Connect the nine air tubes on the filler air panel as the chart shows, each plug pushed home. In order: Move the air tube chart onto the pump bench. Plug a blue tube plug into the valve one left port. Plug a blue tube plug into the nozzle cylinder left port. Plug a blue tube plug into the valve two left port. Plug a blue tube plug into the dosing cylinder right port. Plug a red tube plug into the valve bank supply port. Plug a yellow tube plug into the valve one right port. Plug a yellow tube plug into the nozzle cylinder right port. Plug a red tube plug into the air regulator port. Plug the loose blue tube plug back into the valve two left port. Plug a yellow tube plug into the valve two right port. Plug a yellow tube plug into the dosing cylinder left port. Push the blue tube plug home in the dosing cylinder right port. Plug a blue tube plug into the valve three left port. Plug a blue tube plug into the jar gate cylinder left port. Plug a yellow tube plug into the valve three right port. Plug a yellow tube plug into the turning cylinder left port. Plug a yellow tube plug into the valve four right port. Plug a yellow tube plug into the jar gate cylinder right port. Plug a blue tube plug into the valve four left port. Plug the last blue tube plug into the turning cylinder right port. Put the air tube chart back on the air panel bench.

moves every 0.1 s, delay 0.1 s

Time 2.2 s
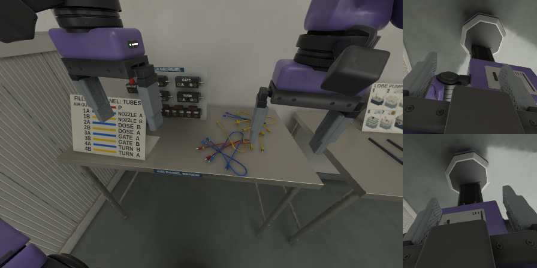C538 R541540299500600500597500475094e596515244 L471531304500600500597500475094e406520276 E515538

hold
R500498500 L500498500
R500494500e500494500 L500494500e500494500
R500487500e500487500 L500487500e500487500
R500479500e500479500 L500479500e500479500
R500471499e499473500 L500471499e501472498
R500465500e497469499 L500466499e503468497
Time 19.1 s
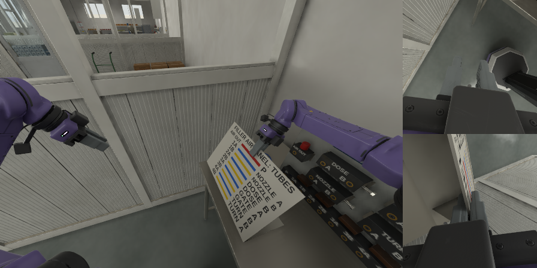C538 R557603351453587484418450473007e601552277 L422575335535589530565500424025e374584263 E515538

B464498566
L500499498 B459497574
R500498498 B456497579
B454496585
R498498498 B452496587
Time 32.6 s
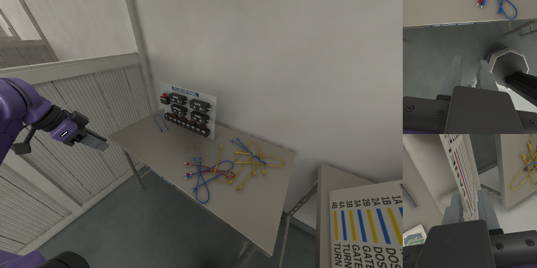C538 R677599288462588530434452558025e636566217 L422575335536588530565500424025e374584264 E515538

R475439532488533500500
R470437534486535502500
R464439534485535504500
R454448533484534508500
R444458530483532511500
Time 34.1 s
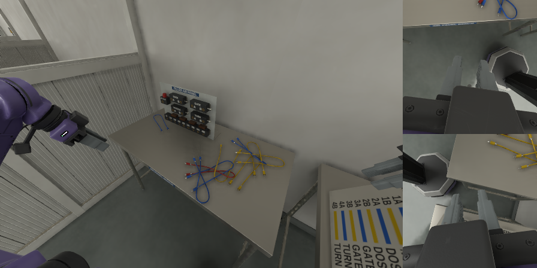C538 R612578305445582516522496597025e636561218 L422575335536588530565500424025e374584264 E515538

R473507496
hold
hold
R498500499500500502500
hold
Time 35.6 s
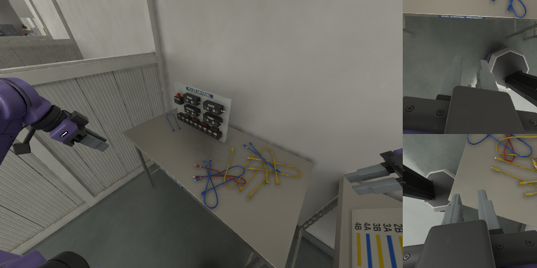C538 R603580303438576517526500597025e636566212 L422575335536588530565500424025e375584266 E515538

B523501560
L499500501 B525502567
R499500501 L499500500 B527502572
B529502577
B531502579
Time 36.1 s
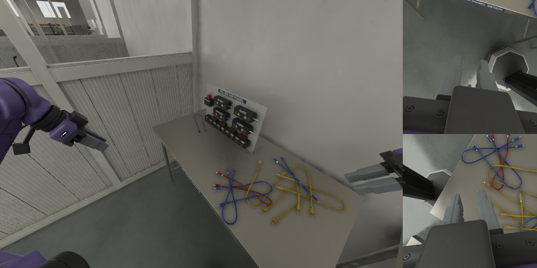C538 R603580303438576517526500597025e636566210 L422575335536588530565500424025e375584266 E515538

L499500500 B532503584
B533503587
B534503589
B535503589
B535503591
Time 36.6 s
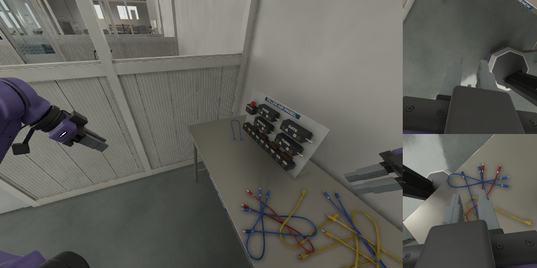C538 R603580303438576516526501597025e635565209 L422575335536588530565500424025e375584266 E515538

B534503591
R499500500 B534503590
B533503589
B533503587
B532503584
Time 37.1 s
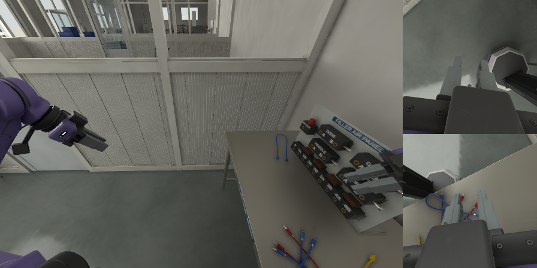C538 R602580303438576516526501597025e635565209 L422575335536588530565500424025e375584266 E515538

B531503579
B529503575
B527502570
B525502565
B523502560
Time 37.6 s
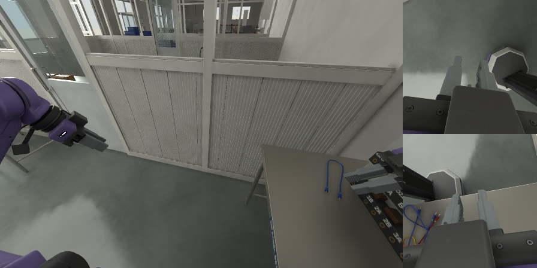C538 R602580303438576516526501597025e636565211 L422575335536588530565500424025e375584265 E515538

B520502556
L500500500 B518502548
R501499499 B515502540
R501499498 B512501533
B509501525
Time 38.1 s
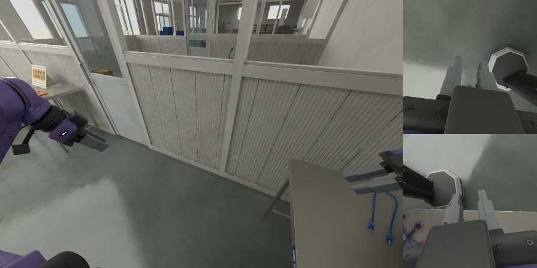C538 R603580303438576516526501597025e636565213 L422575335536588530565500424025e375584264 E515538

L501499499 B507501519
B504501512
R501500498 L502500500 B502501504
B502501496
B505501487
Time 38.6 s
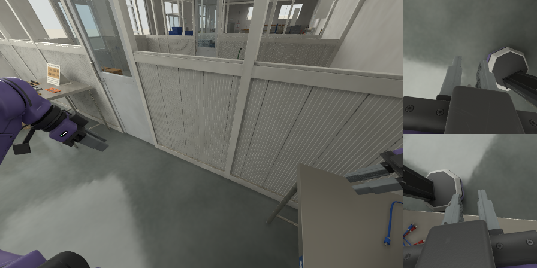C538 R603580303438576516526501597025e636566215 L422575335536588530565500424025e374584264 E515538

B508501478
L501500502 B512501468
B515501460
L501500502 B518500451
R501500500 B520500442
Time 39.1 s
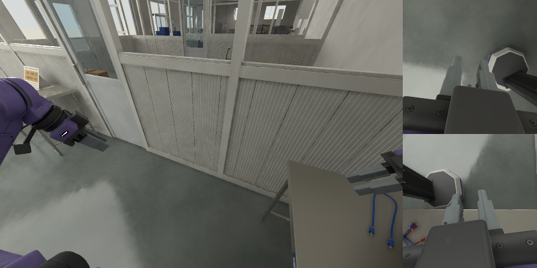C538 R603580303438576517526500597025e636566216 L422575335536588530565500424025e374584262 E515538

R501500499 L502500500 B522499434
B525499428
L502500501 B528498421
R501501500 B530498415
B531497409
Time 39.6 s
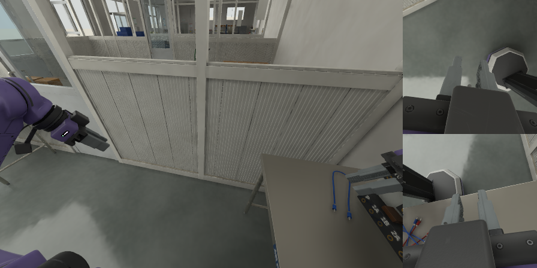C538 R603580303438576517526500597025e636566217 L423575336536588530565500424025e373584260 E515538

B533497407
B534497403
B535496402
R501500500 L501500500 B536496400
B537496401
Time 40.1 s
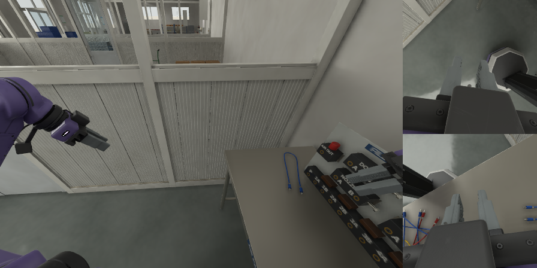C538 R603580303438576517526500597025e636566217 L423575336536588530565500424025e373583258 E515538

B537496402
B536495402
B536495404
B535495408
B534496413
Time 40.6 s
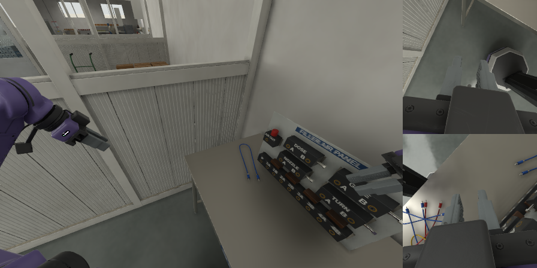C538 R603580303438576517526500597025e636566217 L423575336536588530565500424025e373583259 E515538

B533496417
B532496422
B530496426
B527497433
B525497439
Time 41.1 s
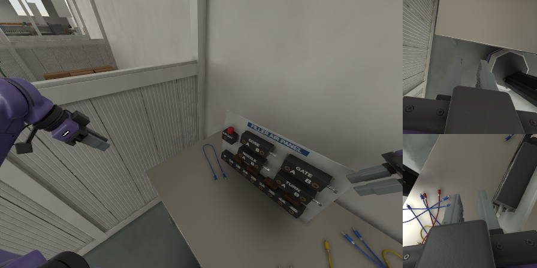C538 R603580303438576516526501597025e636566216 L423575336536588530565500424025e373583260 E515538

R499499499 L499499498 B523497444
B521497449
B518498457
L499500499 B515498464
B512498470
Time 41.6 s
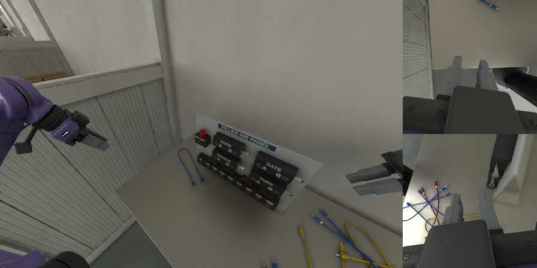C538 R603580303438576517526501597025e636566215 L423575335536589530565500424025e373583262 E515538

B509498477
R499500499 L499499498 B505498485
R498500500 L498499498 B502498492
hold
hold
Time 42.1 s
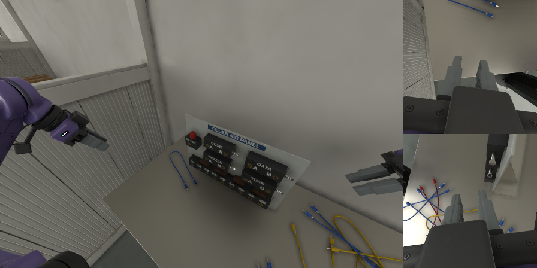C538 R603580303438576516526501597025e636566215 L422575335535588530565500424025e374584264 E515538

hold
hold
R501500501
hold
L500500500
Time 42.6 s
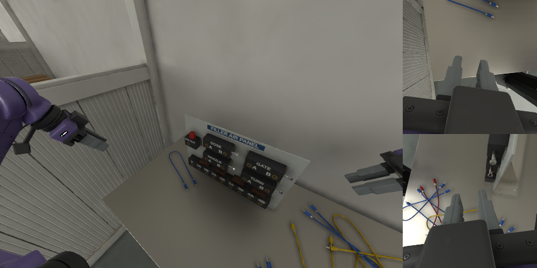C538 R603580303438576517526500597025e636566215 L422575335536588530565500424025e374584264 E515538

hold
hold
B500500500 E495504
E474520
E446542
E422560
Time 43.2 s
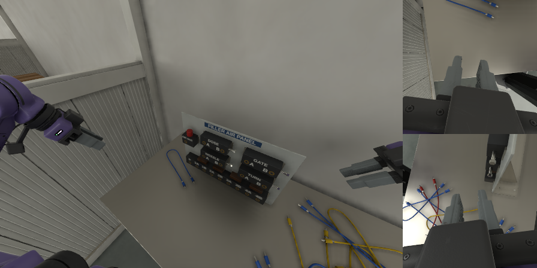C540 R600579308437576514522500598025e637565221 L418574332534588532568500427025e373583259 E513540

E417564
E436549
hold
hold
hold
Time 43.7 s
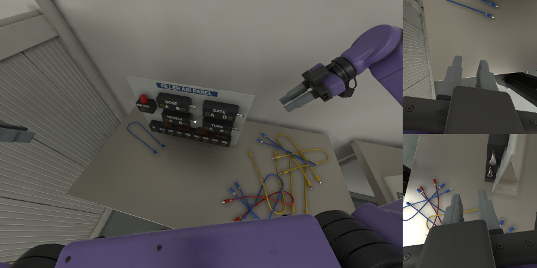C554 R570575338436576493489500599025e633561268 L390570302522588541588500453025e371579219 E494554

hold
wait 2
L504507503500504500500
L509515508500509500500
L517528514501516500500
L523539521501523499500
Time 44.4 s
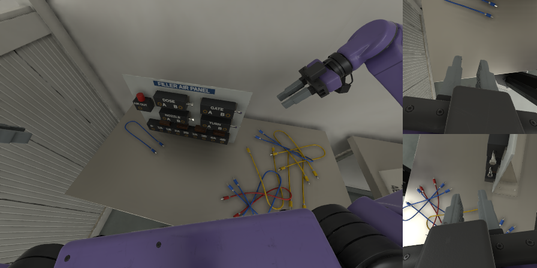C555 R569575339436576492488500599025e633561270 L390571302523588541587500451025e371579218 E493555

L530550526501529499500
L534558529501533499500
L537562531501536499500
L537564531502537499500
L537564531502537498500
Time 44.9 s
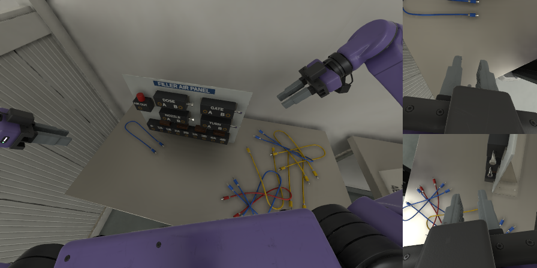C555 R569575339436576492488500599025e633561270 L400589311536588530565499424025e371579220 E493555

L537565531502537498500
L536565531501537498500
L536565531501537498500
L535565531501537499500
L534565531501537499500
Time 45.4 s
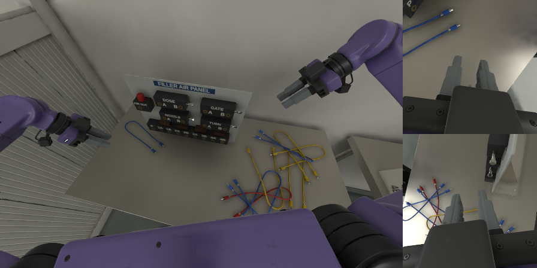C555 R569575339436576492488500599025e633561270 L414613323549587510521499402025e370566236 E493555

L534565531501537499500
L534565530501536498500
L534565529501535498500e537515578
L532563528501533498500
L530560526501530498500
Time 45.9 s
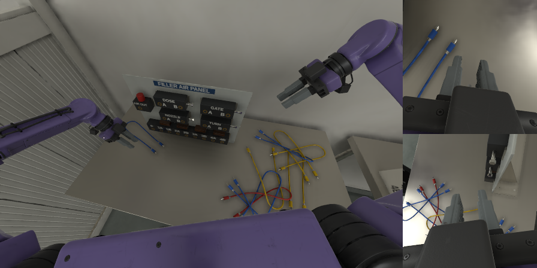C555 R569575339436576492488500599025e633561270 L426637334549586485474498403025e379560266 E493555

L526555523501527498500
L522546518501522498500
L516535513501516499500
L511522508501510499500
hold
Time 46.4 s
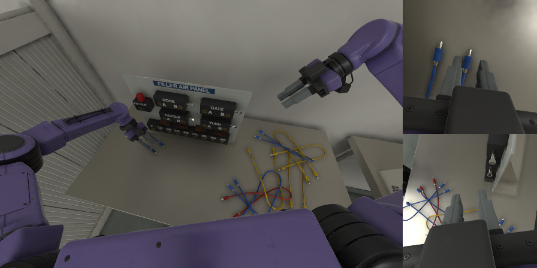C555 R569575339436576492488500599025e633561270 L435656342544585469443500418025e394571286 E493555

hold
hold
hold
hold
L499504498500501500500
L497508496499502500500
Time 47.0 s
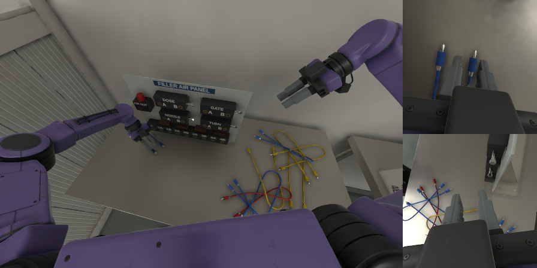C555 R569575339436576492488500599025e633561270 L437659344543585468440500420025e396573289 E493555

L496513496
L497515497499502499500
L498516498
L500514498
L500510499
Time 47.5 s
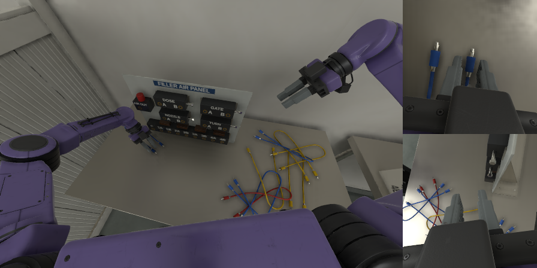C555 R569575339436576492488500599025e633561270 L436664342542584466438500422025e397576289 E493555

hold
hold
hold
hold
L500500500500500500475
hold
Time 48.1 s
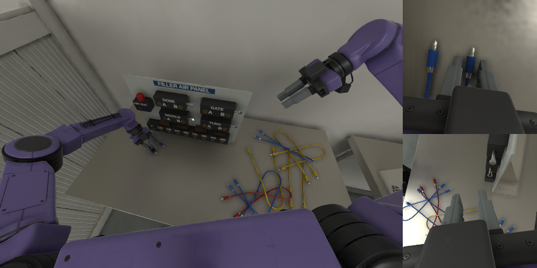C555 R569575339436576492488500599025e633561270 L436666342542584466438500422025e398577290 E493555

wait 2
L500498500
L500491501
L501481501500498500500
L503468502500492500500
L505459502500485500500
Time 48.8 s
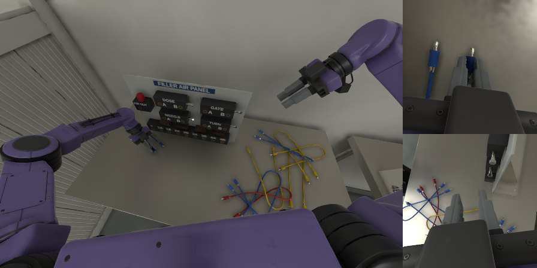C555 R569575339436576492488500599025e633561270 L436664342543584466438500422013e398576289 E493555

L506461501500475500500e474476478
L507470500500467500500
L507480500500462500500
L507485501500459500500
L506488501500458500500
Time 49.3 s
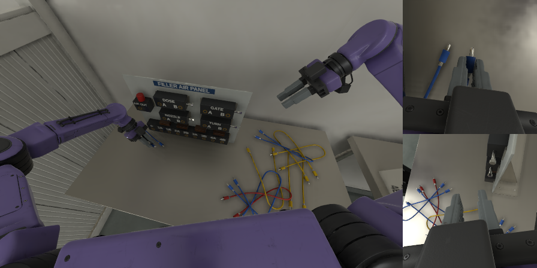C555 R569575339436576492488500599025e633561270 L438652343550585481465500407013e389568282 E493555

L505489501500458500500
L505489500500458500500
L504489500500458499500e485482473
L503489500500458499500e490477477
L503489500500458499500e496472483
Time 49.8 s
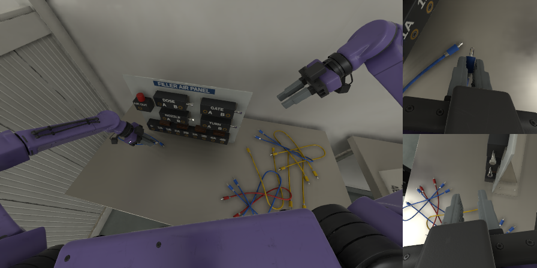C555 R569575339436576492488501599025e633561270 L440648343552585510518500402013e381561271 E493555

L503489500500458500500e507458492
L503489500500458500500e522444504
L503490499500460500500e543430516
L501490499500463500500e568420526
L500491498499464500500
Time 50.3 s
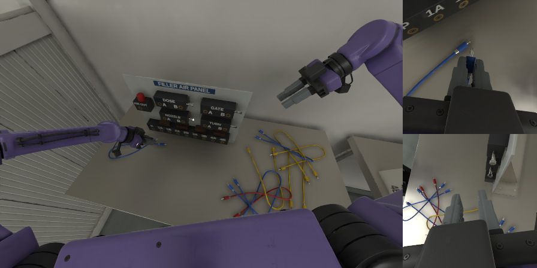C555 R569575339436576492488500599025e633561270 L441644344540585535567500425013e385545269 E493555

L498491499499464500500
L497494504500464500500
L499503519501466501500
L503515533501472501500
L508527543
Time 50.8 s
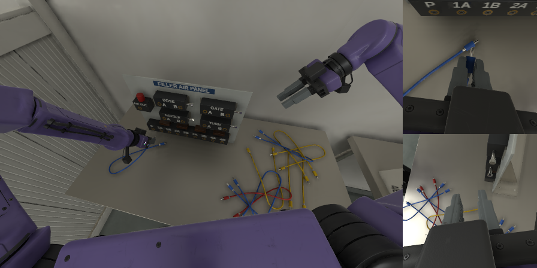C555 R569575339436576492488500599025e632561270 L441642344520585548593499463013e422520281 E493555

L510534544
L510533537
L507527527500499500500
L505516515
hold
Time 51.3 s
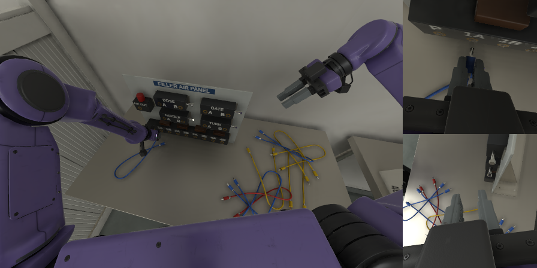C555 R569575339436576492488501599025e633561269 L444652358512585551597500478013e437531292 E493555

L502503502
hold
hold
hold
hold
